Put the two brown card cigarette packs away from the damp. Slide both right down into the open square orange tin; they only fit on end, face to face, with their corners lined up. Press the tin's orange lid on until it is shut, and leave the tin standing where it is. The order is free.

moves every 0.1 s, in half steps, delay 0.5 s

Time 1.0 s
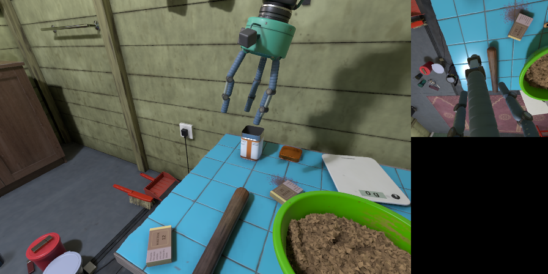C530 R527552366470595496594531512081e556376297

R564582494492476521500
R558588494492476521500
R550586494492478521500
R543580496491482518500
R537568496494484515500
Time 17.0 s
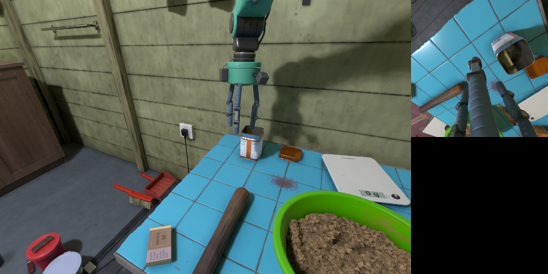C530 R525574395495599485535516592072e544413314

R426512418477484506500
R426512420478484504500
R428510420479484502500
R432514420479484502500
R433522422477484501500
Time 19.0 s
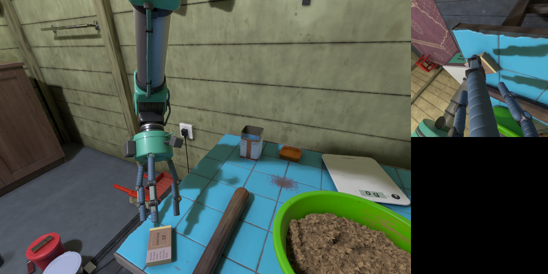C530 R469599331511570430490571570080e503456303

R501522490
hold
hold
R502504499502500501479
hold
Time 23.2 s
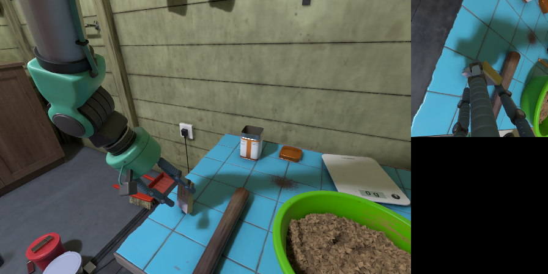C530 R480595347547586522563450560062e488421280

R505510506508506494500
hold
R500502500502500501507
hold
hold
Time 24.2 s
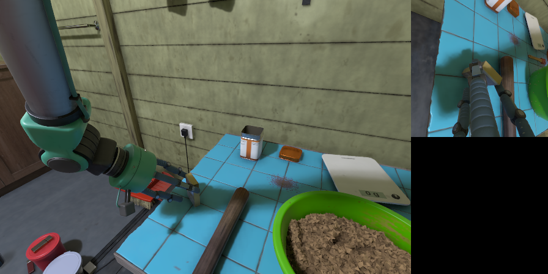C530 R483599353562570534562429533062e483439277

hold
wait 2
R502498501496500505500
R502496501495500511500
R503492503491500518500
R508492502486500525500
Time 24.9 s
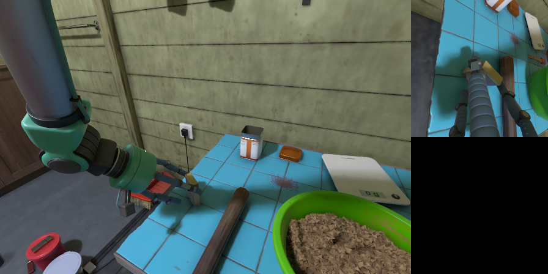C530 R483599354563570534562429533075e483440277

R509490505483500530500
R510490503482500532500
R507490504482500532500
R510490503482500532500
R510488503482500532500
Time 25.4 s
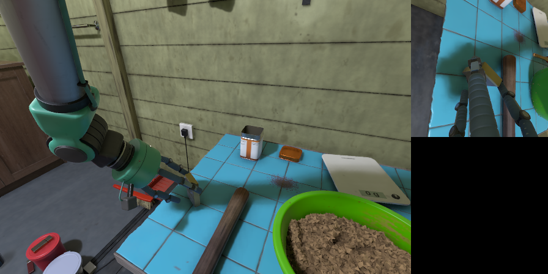C530 R484599354556577530568437537075e485435278

R511490505482500532500
R510488507482500532500
R512492503480500532500
R509490505483500528500
R507492504487500523500
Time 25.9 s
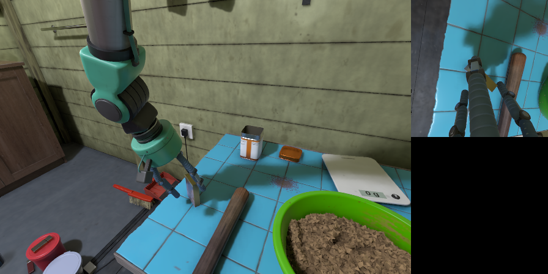C530 R486596355531593517582465545075e497419286

R506496502491500516500
hold
hold
R500498500
R500498500
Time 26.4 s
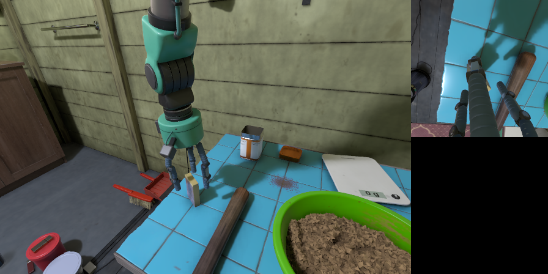C530 R488593356503600502588496548075e513409297

hold
R500500500500500500460
R500500500500500500460
R500498500500500500460
hold
R500500500500500500460
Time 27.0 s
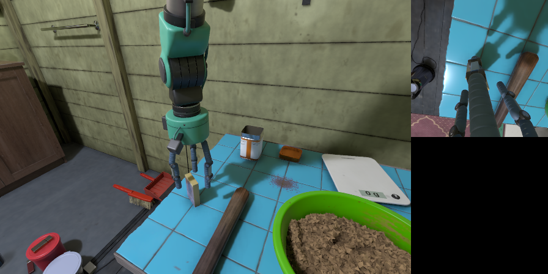C530 R489593356500600500588500548075e515408298

R500500500500500500483
hold
hold
hold
hold
hold
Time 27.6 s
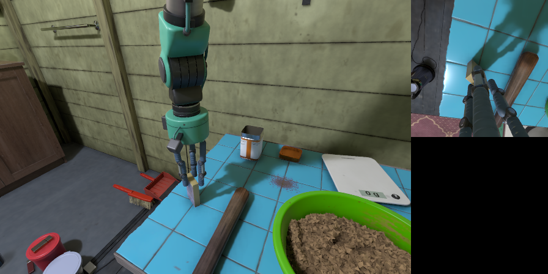C530 R489593356500600500588500548035e515408298

hold
R500500500500500500497
hold
hold
R503480503500498500500
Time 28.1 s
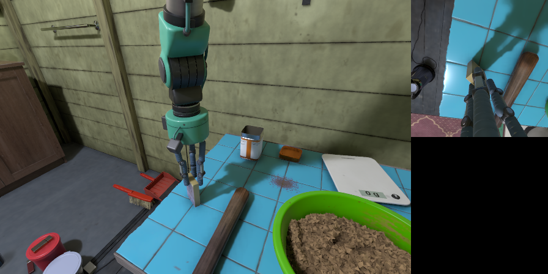C530 R489593356500600500588500548027e515408298

R508458509500494500500
R517440520500488500500
R527438529500486500500
R539440543500484500500
R551442555498482499500
R561452562498482499500
R565456569500482500500
R566456572501482498500
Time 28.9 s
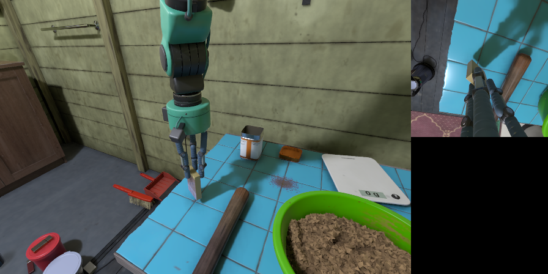C530 R491586358500600500585500552027e517402298

R565458571501482498500
R565458569501482498500
R565460569500482500500
R565466571500482500500
R566470574501482498500
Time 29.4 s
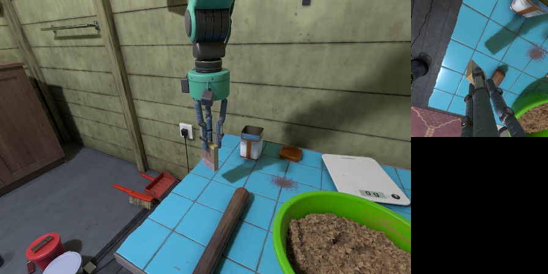C530 R504572373499600500576501565027e528395301

R570478575501482498500
R568488572501482498500
R566494572500484500500
R560498566502486501500
R551500555502488499500
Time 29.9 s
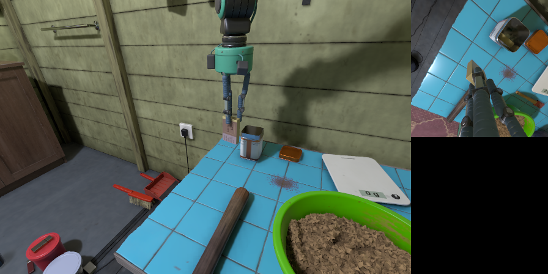C530 R521562392499600500564501577027e539394306

R538500540502490499500
R519498522
hold
hold
R500500500
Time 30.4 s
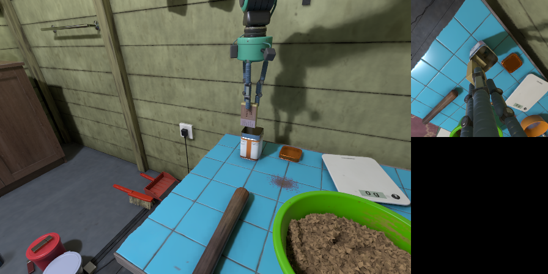C530 R538558411499600499552501586027e550403313

R500502500
R500514500
R500528500500498500500
R500544500
R498552501
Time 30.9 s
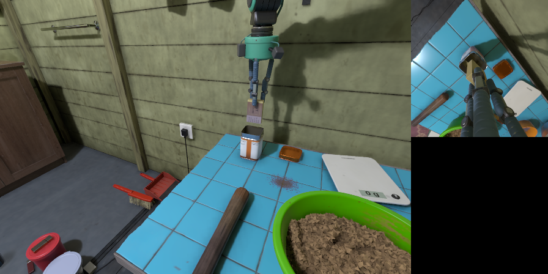C530 R543558416500600500548500588027e553407315

R496560499
R497566495
R497568491
R496564493
R496556493
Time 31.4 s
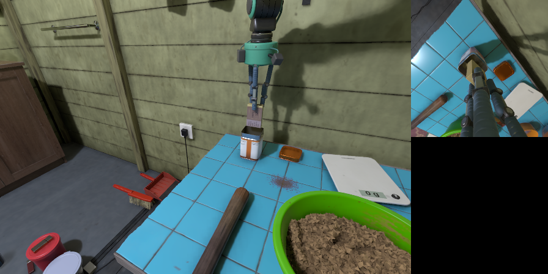C530 R543565416500600500547500588027e553414316

R499546498
R500532500
R501522498
R500508500
hold
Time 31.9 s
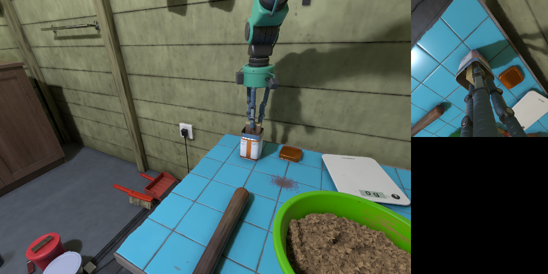C530 R543581415500600500547500588027e552425317

hold
R500500500500500500505
hold
hold
hold
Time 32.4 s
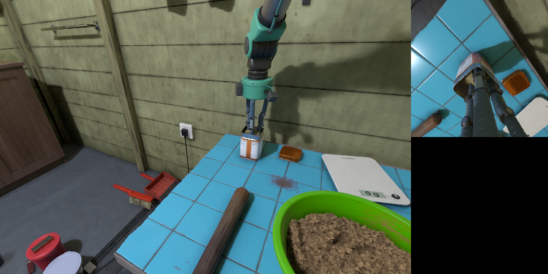C530 R542589415500600500547500588027e552432318

hold
hold
hold
hold
hold
R500484500
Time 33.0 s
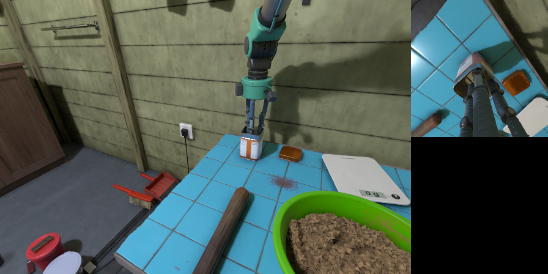C530 R542589415500600500547500588032e552432318

R501466498
R502444501
R509434498500500500540
R526438497498502499540
R547450495498502499540
R574476490498502499540
R594494486500504500540
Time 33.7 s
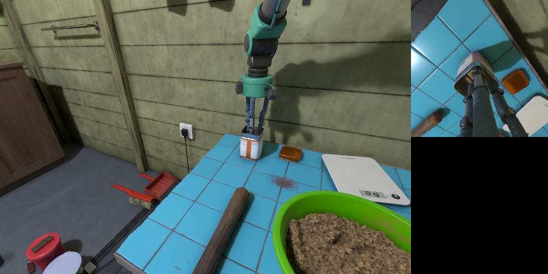C530 R542586415500600500547500588032e552429318

R602510486500504500538
R600522488500504500500
R584542489498504499500
R567562491499504498500
R543580494501504498500
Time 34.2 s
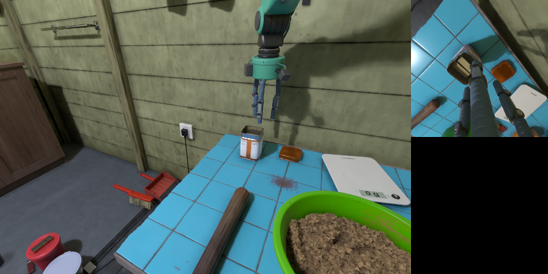C530 R552573414500600500548500588071e557416316

R526586497502504499500
R513580498
R509562498501502498500
R506530500
R502510501
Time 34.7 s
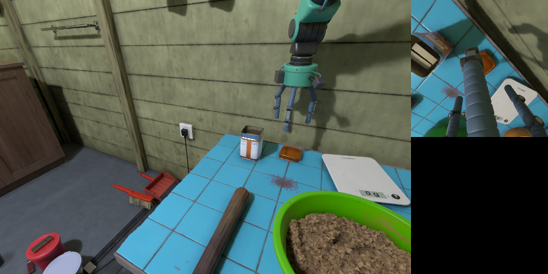C530 R575581411500600499551501586109e571421317

R499498502502500501500
hold
hold
R498516499
R498536501
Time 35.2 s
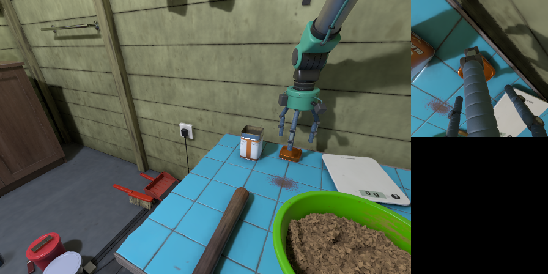C530 R580599410500600499553500585109e573437318

R498550499
R500546500
R500538500
R500528500
R499512502
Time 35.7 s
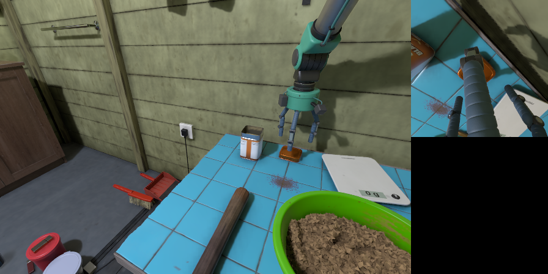C530 R580599410500600500553500585109e573438318

hold
hold
R500498500500498500465
hold
hold
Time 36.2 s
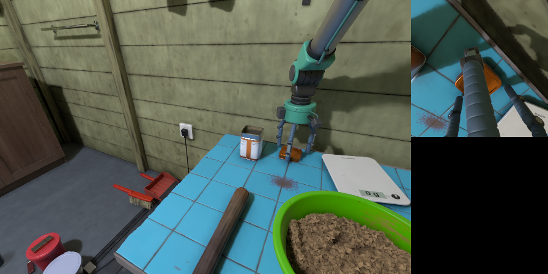C530 R579611410500600500553500585109e573449318

hold
hold
hold
R501500498
hold
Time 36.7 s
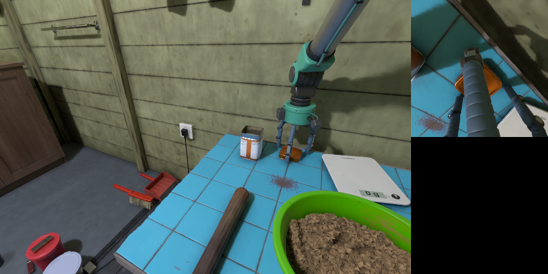C530 R579611410500600500553500585109e573450318

hold
hold
R500480500
R499458502
R500430506
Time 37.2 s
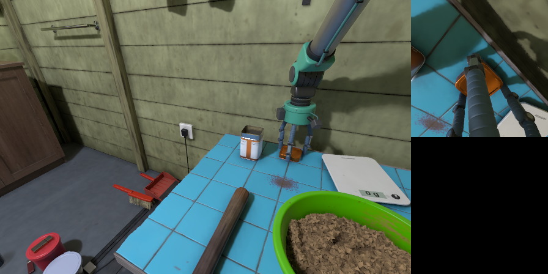C530 R579611410500600500553500585087e573449318

R498420506
R498406508498496499500
R495402511
R485408514498496499500
R473420519498496501500
R457440527498496499500
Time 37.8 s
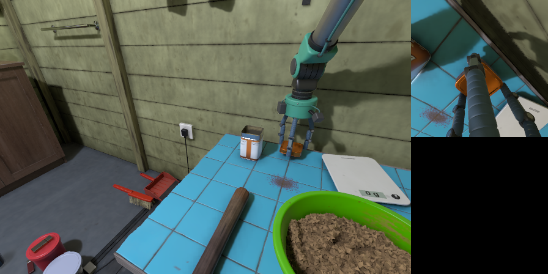C530 R579603411500600501553499585087e573441318

R443460531500496500500
R430480532
R428492533500498500500
R437498529500498500500
R451502523
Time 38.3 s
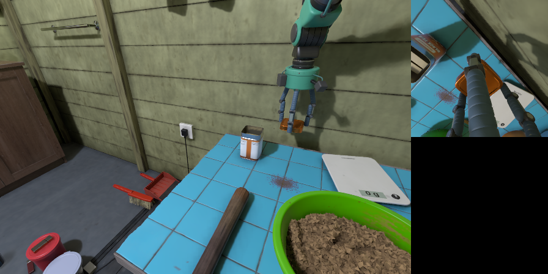C530 R576580414500600500550500587087e571422317

R473498513
hold
hold
hold
R478506483505500504500
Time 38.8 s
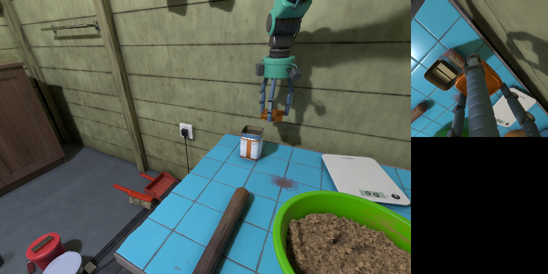C530 R559575422501600499548500588087e561425319

R456512466509500505500
R439516451513500504500
R439518451513500504500
R455524462509500505500
R475526480505500504500
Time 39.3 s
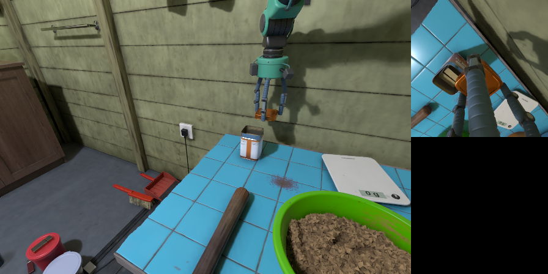C530 R556575424500600500548500588087e560427319

R492526493
R496518501
R498510508498500499500
R498508508494500498500
R496506507488500497500
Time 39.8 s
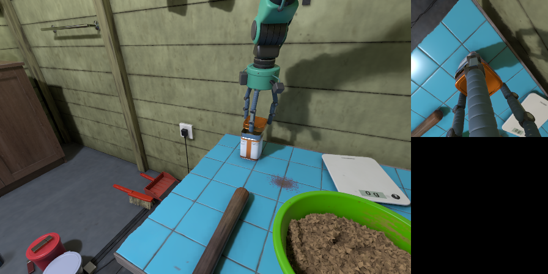C530 R543579413497599510548492587087e553416315

R498508506485500495500
R499512502487500496500
R500514500492500498500
R500510500496500499500
hold
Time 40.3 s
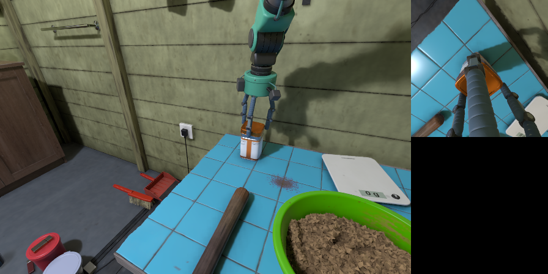C530 R541584413497600509548494588087e552421316

hold
hold
R501504498
R501510498
R501518496
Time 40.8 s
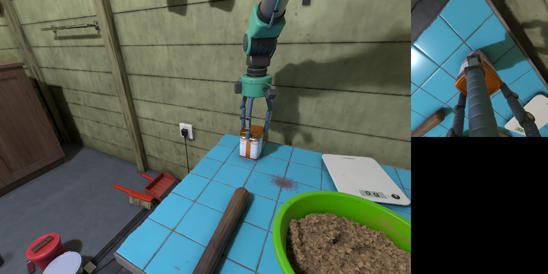C530 R541587414500600499548501588087e551430318

R500526494
R500532492
R500536492
R501536490498500501500
R501536490
hold
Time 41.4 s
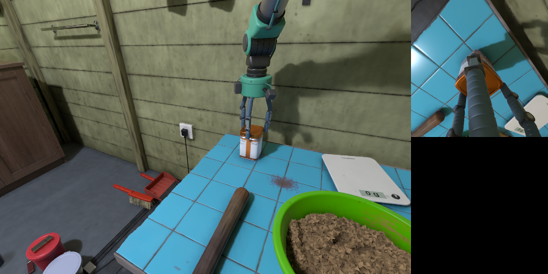C530 R541587414500600500548501588087e551430318

hold
R500524494
R499514496
R501504498
R501494498
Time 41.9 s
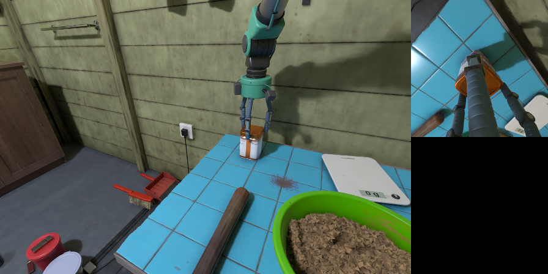C530 R541587414500600500548499588087e551430318

R500488500
R499486502
R499488502
hold
hold
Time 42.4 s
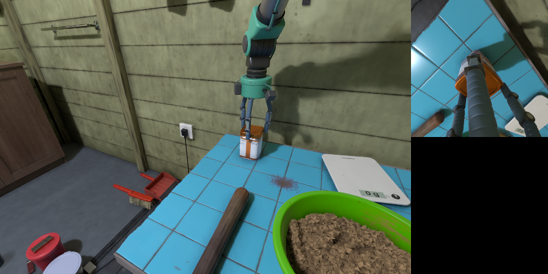C530 R541587414500600500548501588087e551430318

hold
R500500500
R500504500
R500506500
R500506500500500500516
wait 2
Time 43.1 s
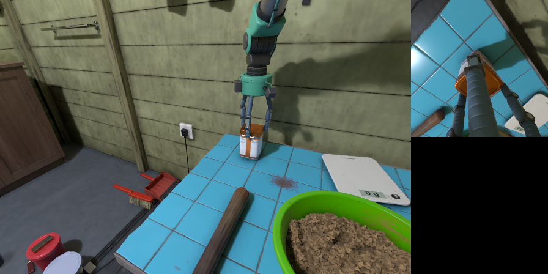C530 R541586414500600499548501588087e551429318

hold
hold
hold
R501498498
R500484500
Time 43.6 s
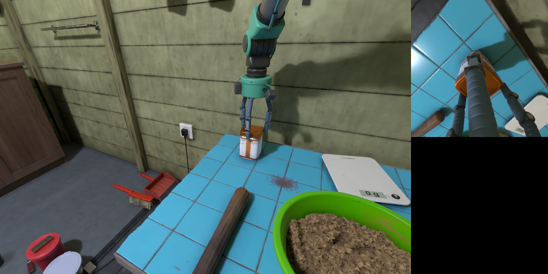C530 R541587414500600499548501588087e551430318

R500464500
R501442498
R500430492500500500525
R502424480e504426480
R503426470
